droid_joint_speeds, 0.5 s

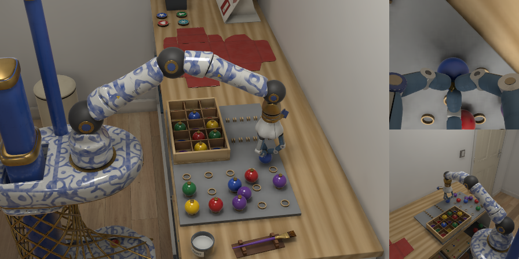R joints -3 52 -19 62 16 69 62, 650 -70 58, 0 0 -100, 21 -98 0, 8, tips 0 -13 134, 9 5 134, -11 6 134. Torso joints 499. Base. Camera 254 -1313 1191, 9 77 -63, 99 -12 0

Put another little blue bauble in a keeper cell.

[0.00, -0.04, -0.01, -0.01, -0.01, 0.05, 0.01, 1.00, 0.000, 0.008, -0.005, -0.006, -0.005, -0.007, 0.013, -0.006, -0.006, 0.000, 0.000, 0.000, 0.000]
